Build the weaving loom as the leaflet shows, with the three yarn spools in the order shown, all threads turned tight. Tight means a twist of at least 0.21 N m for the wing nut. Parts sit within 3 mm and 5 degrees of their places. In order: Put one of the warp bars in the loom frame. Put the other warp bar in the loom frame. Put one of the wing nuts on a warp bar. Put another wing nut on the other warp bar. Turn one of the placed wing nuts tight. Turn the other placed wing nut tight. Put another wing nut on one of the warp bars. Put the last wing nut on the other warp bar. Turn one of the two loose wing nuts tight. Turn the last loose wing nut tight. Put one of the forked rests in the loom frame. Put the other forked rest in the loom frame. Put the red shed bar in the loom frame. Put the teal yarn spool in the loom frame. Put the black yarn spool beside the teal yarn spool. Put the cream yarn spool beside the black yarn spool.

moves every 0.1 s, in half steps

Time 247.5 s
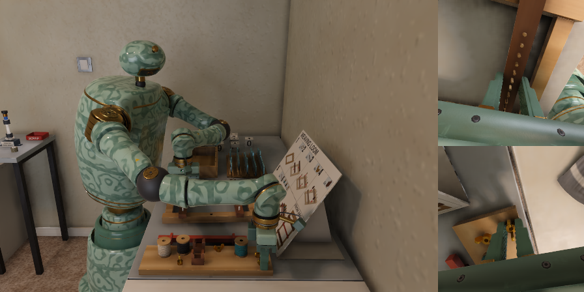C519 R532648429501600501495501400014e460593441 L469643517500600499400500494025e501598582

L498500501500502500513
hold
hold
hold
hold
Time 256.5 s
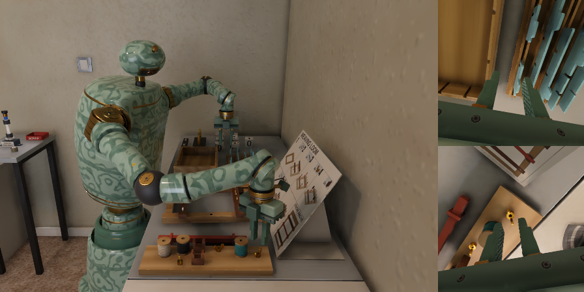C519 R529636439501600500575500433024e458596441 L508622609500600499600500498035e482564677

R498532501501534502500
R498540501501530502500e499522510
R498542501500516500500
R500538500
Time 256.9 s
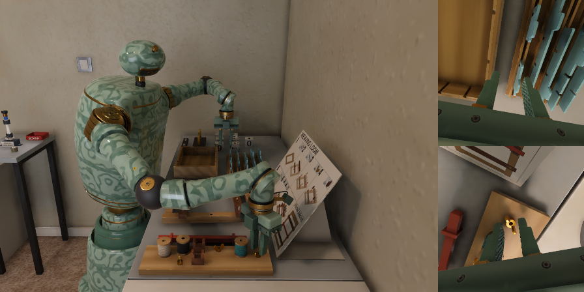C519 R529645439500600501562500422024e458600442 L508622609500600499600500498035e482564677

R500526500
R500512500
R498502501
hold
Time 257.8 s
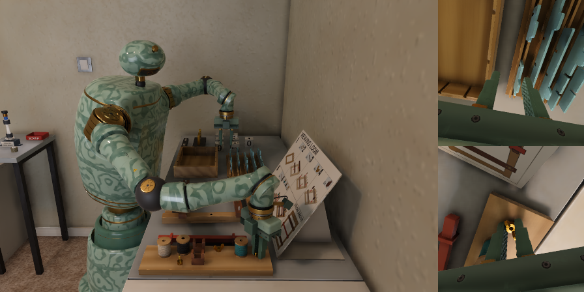C519 R529647439500600500562500421013e458602443 L508622609500600499600500498035e482564677

hold
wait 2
R498462501
R495424503500494500500
R483412514500470500500
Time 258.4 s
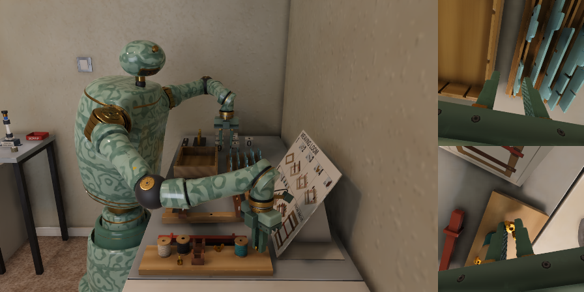C519 R529640440501600500563500423013e458598441 L508622609500600499600500498035e482564677

R470424527499444503500
R463448534499430503500
R462470537501426502500
R460486538501422502500e475496480
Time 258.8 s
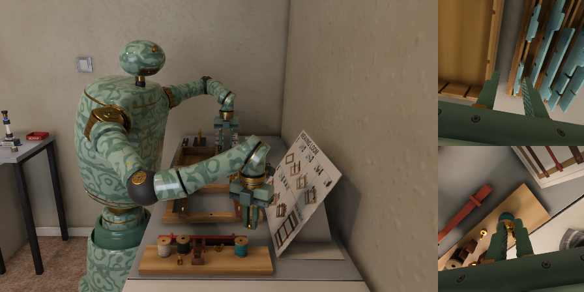C519 R523628446501600500591499459013e454594437 L508622609500600499600500498035e482564677

R460492538501422502500e476496482
R460496538501422502500e476494482
R460500538501422502500
R460502538501422502500e480498487
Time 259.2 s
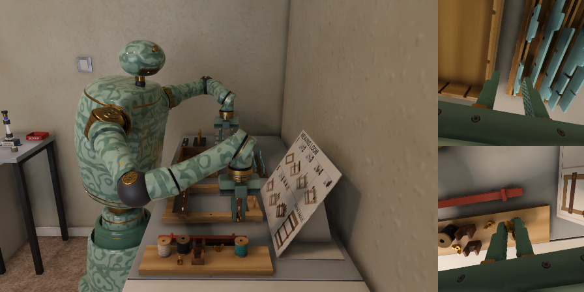C519 R515626454501600499599500516013e449594433 L508622609500600499600500498035e482564677

R461502535501424502500e481498489
R461498535501424502500e485500491
R462498537501424502500e485500491
R462500537500424500500
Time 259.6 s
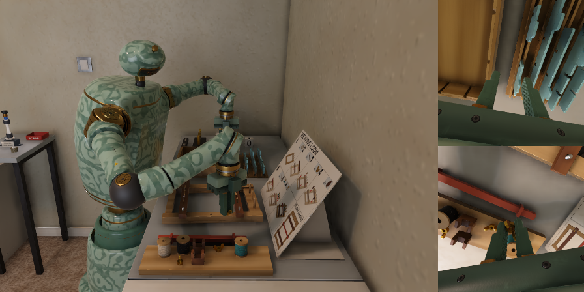C519 R507627462500600499575500567013e445594431 L508622609500600499600500498035e482564677

R462500537500426500500e487502494
R462500537501426502500e490500495
R462498537501424502500e491496494
R461500535500424500500e491498494
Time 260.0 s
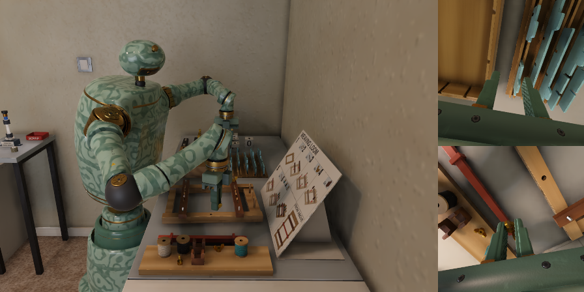C519 R499627470501600499527500596013e443594430 L508622609500600499600500498035e482563677

R461498535500424500500e493502497
R462498537501424502500e496498498
R464498536501426502500e497500499
R468500531503436501500e498504501
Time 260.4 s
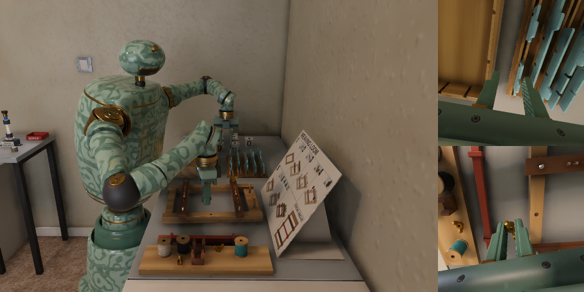C519 R491626477501600499472501596013e442594429 L508622609500600499600500498035e482563677

R474500526503446501500e499498498
R484500515500470500500
R493498504500490500500
hold
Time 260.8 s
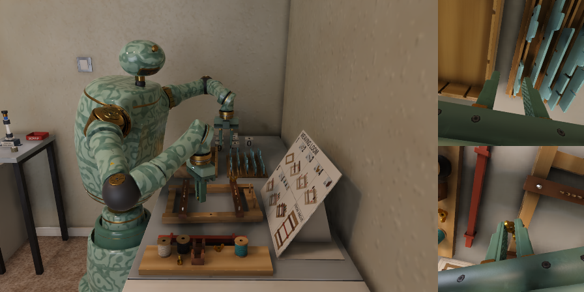C519 R487627481501600500449500586013e441593429 L508622609500600499600500498035e482563677

hold
hold
B494505496
B484513490
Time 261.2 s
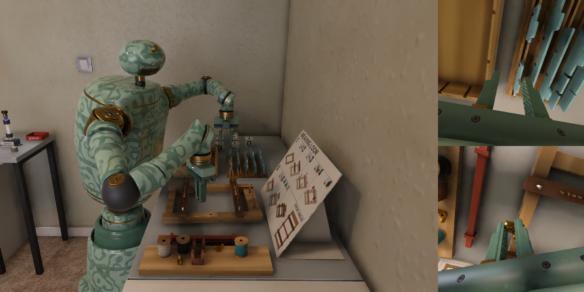C519 R487627481501600501449500586013e440593430 L508622609500600499600500498035e482563678

B475521485
B472524483
B474522484
B483514489
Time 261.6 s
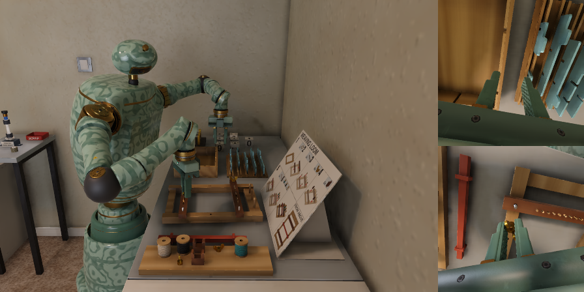C519 R474626489501600500453500588013e425593439 L501622615500600499600500493035e478563685

hold
hold
hold
hold
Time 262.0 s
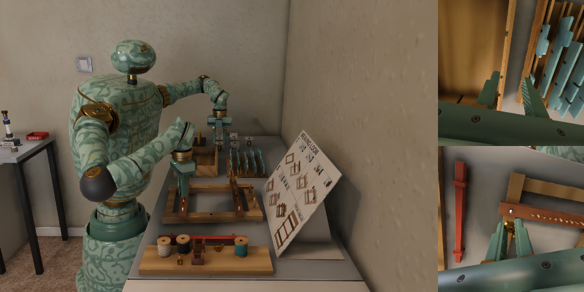C519 R473627489501600500454500589013e423593440 L500622616500600499600500493035e478563686

hold
hold
R500500500
hold
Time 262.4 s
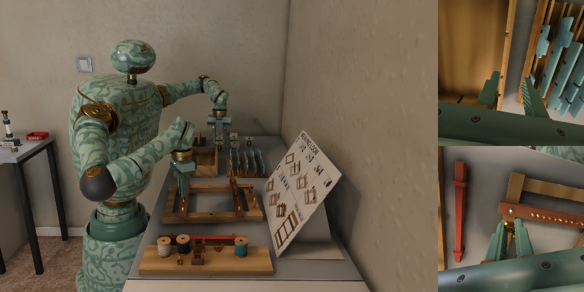C519 R472627489501600500454500589013e423593440 L500622616500600499600500493035e478563686

hold
R497522499 L506500472500480500500
R494542499 L513502444500458500500
R493548497 L518504421500442500500
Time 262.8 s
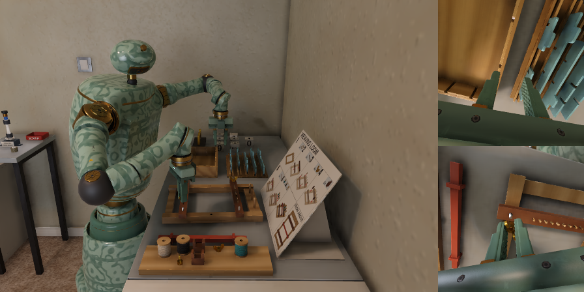C519 R472632489501600500454500589013e422597441 L502623608500600499599500512035e483562681

R497536499 L518504414502436499500
R498520501 L520504410502432499500
L520504410500432500500
L520504410499432498500
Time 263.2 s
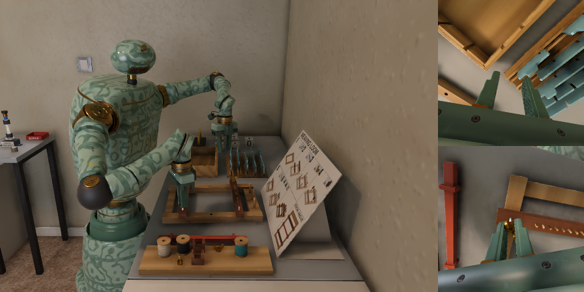C519 R472636489501600500454500589013e420600442 L506624589500600500581500559035e495556662

L520504410499432498500
R498500501 L521504408497432499500
L521504408497432499500
L521504408499432498500
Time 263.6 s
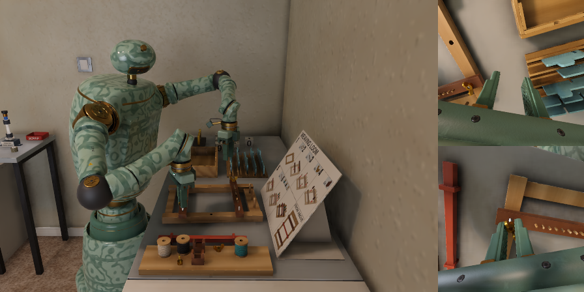C519 R472636489501600500454500589013e420600442 L510625569500600500542500591035e502552642

L520504410499432498500
L520506413499434498500
L520508418497438499500
L515514435497452499500
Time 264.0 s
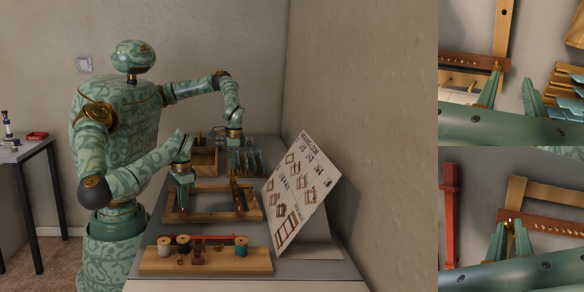C519 R471636489501600500454500589013e420600442 L514627551500600500497500600035e503551622

L509516456499468498500
L504510481499484498500
L501504494
hold
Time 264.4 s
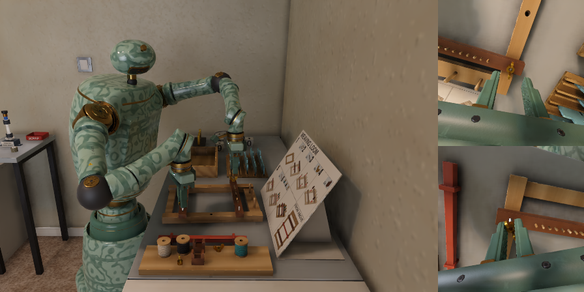C519 R472636489501600500454500589013e420600442 L515629547500600499486501599035e502552615

hold
L497520499
L497542499
L497548499500502500500
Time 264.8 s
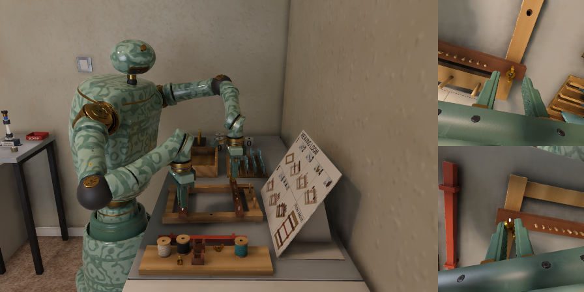C519 R471636489501600500454500589013e420600442 L515635547500600499486501599035e503554615

L497540499e503522491
L498522501e500506493
Le501502497
L500498500
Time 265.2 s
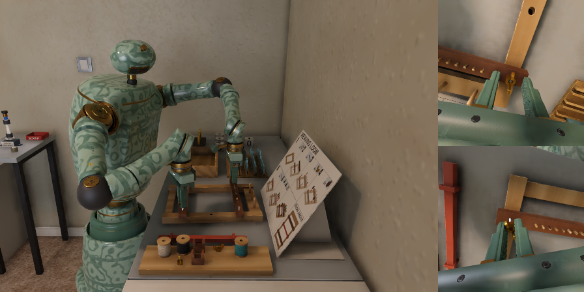C519 R471636489501600500454500589013e420600442 L515639547500600499487501599035e503557613

hold
hold
R499504498
R500508500
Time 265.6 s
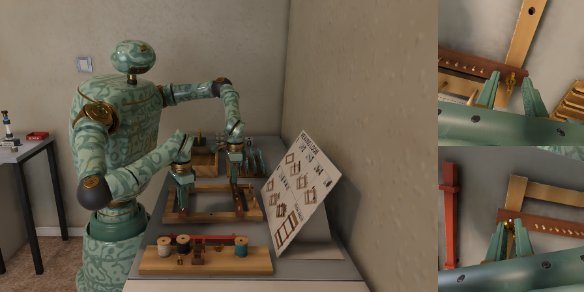C519 R472637489501600500454500589013e420601442 L515639546500600499487501599035e503557614

R498510501
R498510501
R498510501
R500510500
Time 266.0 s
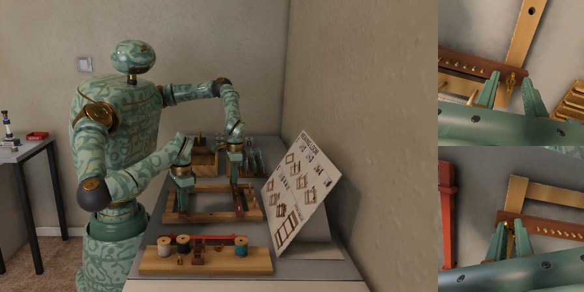C519 R471639489501600500454500589013e419602442 L515639546500600499487501599035e503557614

hold
hold
R500502500500546500500 L500500500500546500465
R498502501500592500500e501486494 L500500500500594500500
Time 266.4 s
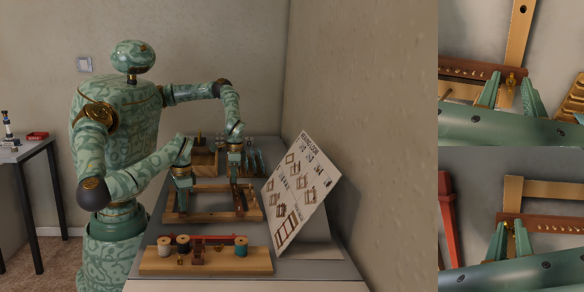C519 R472640489501600500475500597013e419602442 L515639546500600499509501600018e503558614

R500502500500610500500 L498500501501614502500
R499502498500612500500 L498500501500616500500
R499502498500614500500 L498500501500614500500
R499502498500612500500 L498502501502612499500
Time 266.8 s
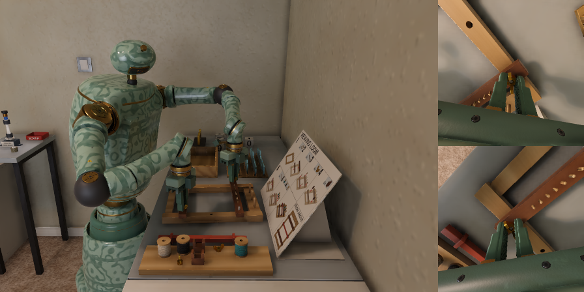C519 R472640489502600500553499585013e419597440 L515639546500600499581501559013e505566617

R499502498500614500500 L500502500502616499500
R498502497499612503500e502486496 L501502502500614500500
R498502497501614502500 L501502502500614500500
R498502497500614500500 L501502502502614499500
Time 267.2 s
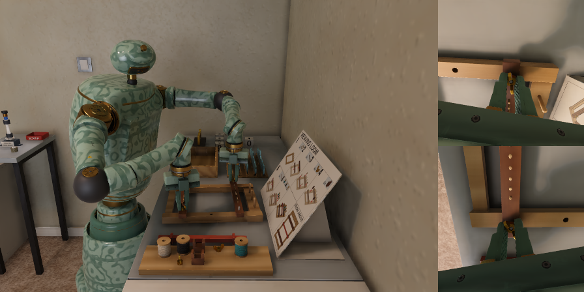C519 R472640490502600501598498519013e420594439 L515639546500600499598500479013e505573618

R498504497498612501500 L501502502502614499500
R496504498499612503500 L501502502502614499500
R495504496499614503500 L501502502500614500500
R495504496499612503500 L501502502500614500500
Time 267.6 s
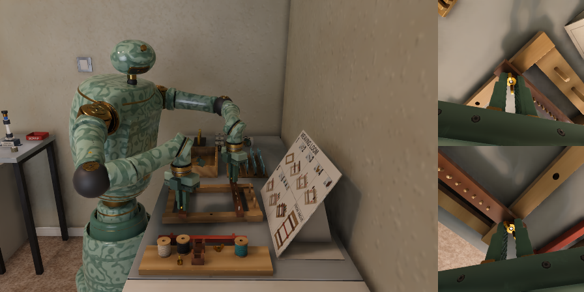C519 R472640490502600500586499450013e420590438 L514639546499600499558500419013e505579619

R495504496499614503500 L503502501500614500500
R493504497501614502500 L503502501501614497500
R493504497501614502500 L502502499499616498500
R493504497499612503500 L502502499499612498500
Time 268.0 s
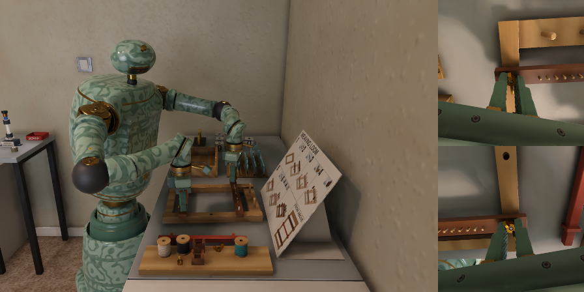C519 R472640489502600500512500401013e420586437 L515639547499600499468499405013e504585619

R494504499499614503500e502494499 L502502499500614500500
R494504499501598502528 L502502499500600500528
R494504499501518502500 L502502499499520498500
R494502499499430503500 L500502500499430498500
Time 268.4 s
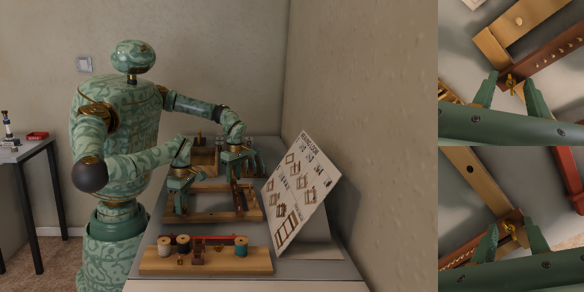C519 R472640489501600500476500403041e420585437 L515640546500600499436499423041e503589619

R498498501499388503500 L498498501499388498500
R498498501500380500500 L498498501500380500500
R498500501500378500500 L500498500500378500500
R500500500500378500500 L499498498500376500500
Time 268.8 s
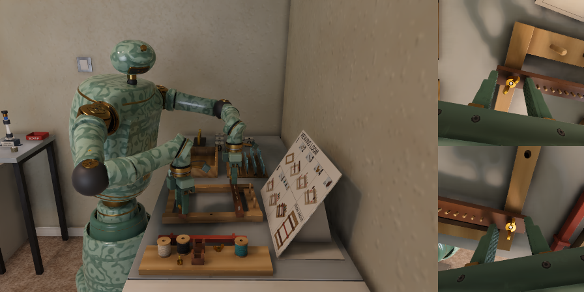C519 R471640489501600500560500420041e420588437 L515639546500600499520499402041e504583619

R501498502500378500500 L497498499500378500500
R500498500499378498500 L498498501500380500500
R498500501499378498500e496522505 L498498501500378500500
R498500501500378500500 L500498500500378500500
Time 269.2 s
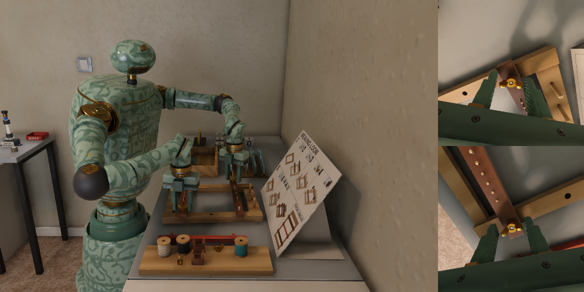C519 R471640489501600500600499497041e420591438 L515639546500600500589500454041e505576619

R500500500500378500500 L500498500500378500500
R500500500499378498500 L500500500500378500500e500462493
R498498501499378498500 L498500501500378500500
R498498501500386500500 L498498501500386500500
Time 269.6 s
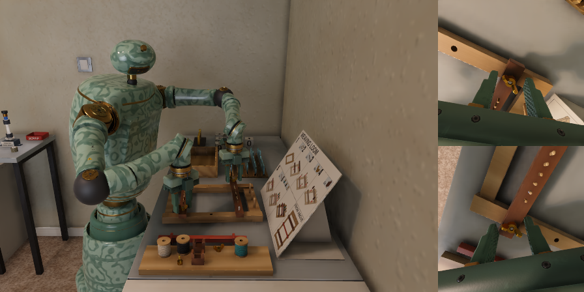C519 R472640489501600500565499576041e419595439 L515640546500600500592500540041e505569617

R500498500500426500500 L498498501500428500500
R500500500 L500498500500474500500
L500498500500496500500
hold
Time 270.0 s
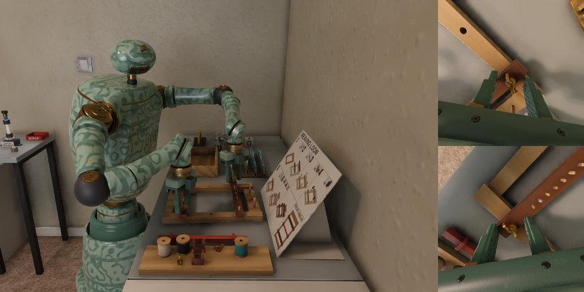C519 R472640489501600500547499588041e419597440 L515639546500600500581500559041e505567616

R498498501500508500460 L498498501500508500460
R497498499500550500500e500498500 L498500501498550501500
R499500498500594500500 L498500501498596501500
R499500498500618500500 L501500502500618500500
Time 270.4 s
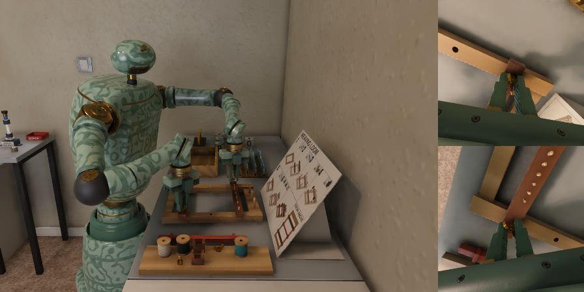C519 R472640489501600500581499559013e419596439 L515639546499600499599501517013e505569617

R499500498500624500500 L501500502500624500500
R499500498501624502500 L501500502500622500500
R499500498501624502500 L501500502500622500500
R499500498501624502500 L501500502500622500500
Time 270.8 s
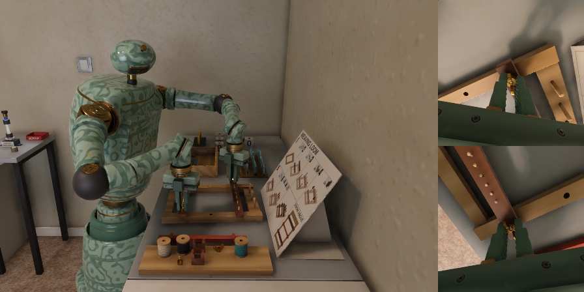C519 R472640489501600500596499473013e420591438 L515639546500600500574500433013e505577618

R497500499499622503500 L501502502500622500500
R496500498499624503500 L499502503500622500500
R496500498501624502500e499490498 L499502503501622502500
R496500498501624502500 L499502503501622502500
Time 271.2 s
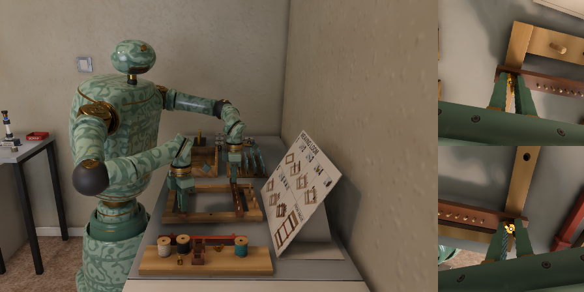C519 R472640489502600500539500408013e420588438 L515639546500600500494500400013e504583619

R496500498501624502500 L501502502500622500500
R497500499501624502500 L501502502500622500500
R497502499501606502528 L501502502501604502528
R497500499501524502500 L501502502500524500500
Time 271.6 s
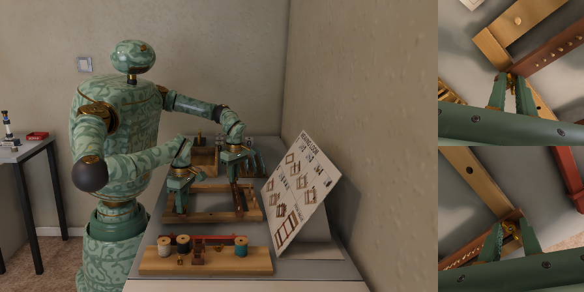C519 R472640489501600500463501407040e421585437 L515639546500600500426500432031e503589618

R497500499500434500500 L498500501500434500500
R498500501500388500500 L498498501502388499500
R498498501500378500500 L498498501502376499500
R500498500500378500500 L500498500499376498500
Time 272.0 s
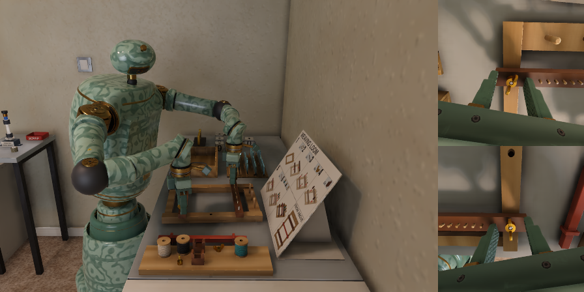C519 R471640489501600501529500404041e420587437 L515640546500600500485500401041e504584618

R500498500499376498500 L500498500499378498500
R498500501499378498500 L498498501500380500500
R498500501500378500500e499524506 L498498501500380500500
R500500500500378500500 L498498501500378500500
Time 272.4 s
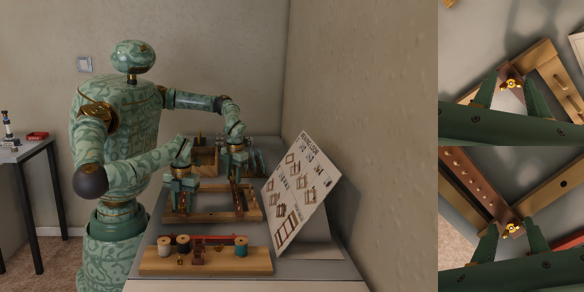C519 R471640489501600500594499465041e420591438 L515639547500600500569500427041e505578619

R500500500499380498500 L500498500500378500500
R500498500499380498500 L499498498500380500500
R498498501499378498500 L497498499500378500500
R498498501500376500500 L498498501500378500500
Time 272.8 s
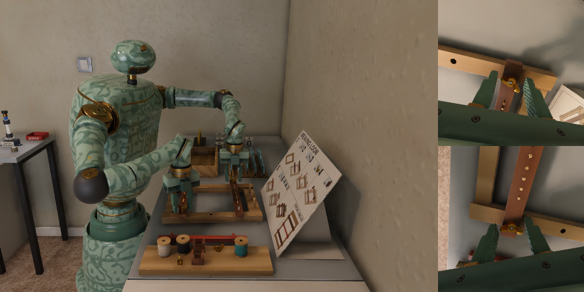C519 R471640489501600500580499559041e419594439 L515639546499600500598501519041e505572618

R498498501500392500460 L501498502500394500460
R500500500500476500500e501510504 L500498500500476500500
R500500500499570498500 L498500501500568500500
R499500498500614500500 L499500503500612500500
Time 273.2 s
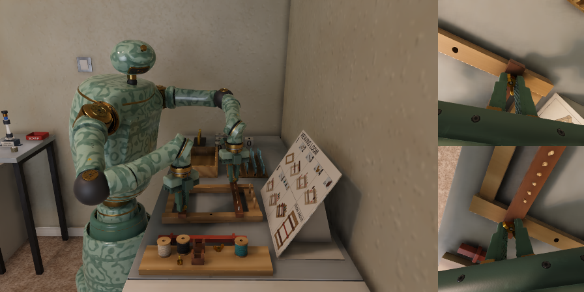C519 R471640489501600500581499559013e419596439 L515639546499600499599501517013e505570617

R499500498500624500500 L499500503500624500500e501526504
R499500498498626501500 L501500502500624500500
R499500498498626501500 L498500501500624500500
R499500498500624500500 L498500501500622500500
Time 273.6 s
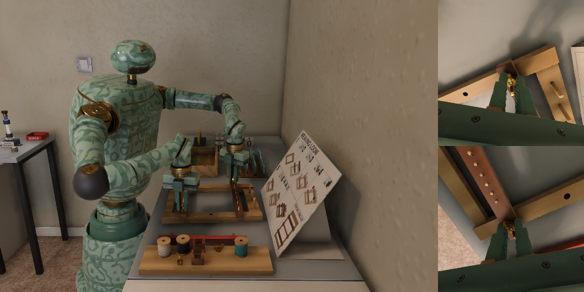C519 R472640489501600500596499473013e420591438 L515639546500600500574500433013e505576618

R499500498501624502500 L498500501501622502500
R499500498501624502500 L498500501501622502500
R497500499501624502500 L498500501501622502500
R497500499501626502500e499490498 L498500501501624502500
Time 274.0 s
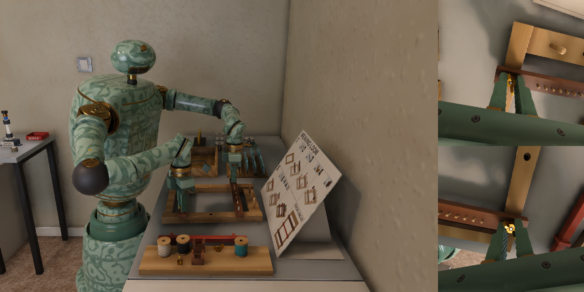C519 R472640489501600500539499408013e420587437 L515639546500600500494500400013e504583619

R497500499501624502500 L498500501501622502500
R497502499501624502500 L499500503501622502500
R497502499501608502528 L499500503501606502528
R497500499501524502500 L499500503500522500500
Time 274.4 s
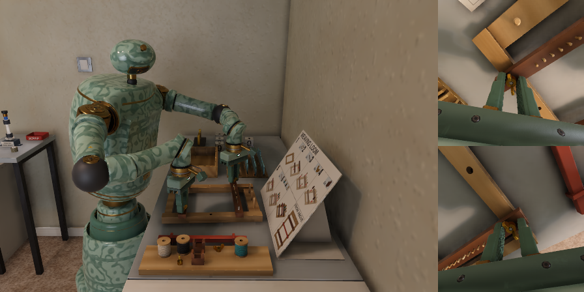C519 R472641489501600500464500407037e421585437 L515640546500600500426500432034e503589618

R497500499500434500500 L498500501500432500500
R498500501500390500500 L500498500500388500500
R500498500500380500500 L500498500500378500500
R500498500500376500500 L498498501500376500500
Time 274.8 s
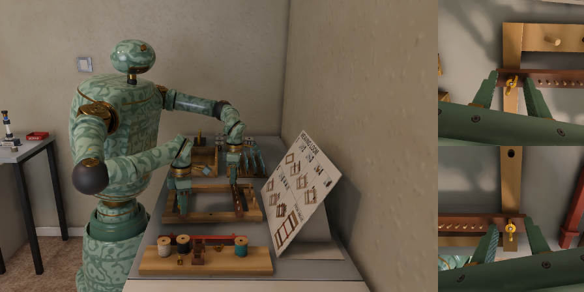C519 R472640489501600500541500409041e420587437 L515640547500600500497500400041e504584619

R500498500500376500500 L498498501500378500500
R498498501500378500500 L500498500500380500500
R498500501500380500500e498522504 L500498500500380500500
R498500501500380500500 L497498499500378500500
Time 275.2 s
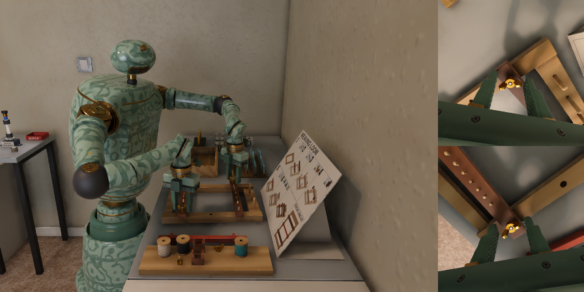C519 R471641489500600500597500475041e420591438 L515640547499600500576500435041e505578619

R500500500499380498500 L497498499500380500500
R500498500499378498500 L500498500502378499500
R498498501500378500500 L498498501500378500500
R500498500500378500500 L498498501500378500500
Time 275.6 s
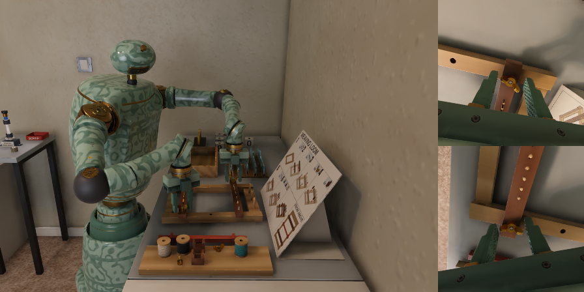C519 R471640489501600500580500560041e420594439 L515639546500600499598500520041e505571618

R500500500500386500500e497524507 L501498502500386500500
R498500501500428500500 L501498502500428500500
R498498501499474498500
hold
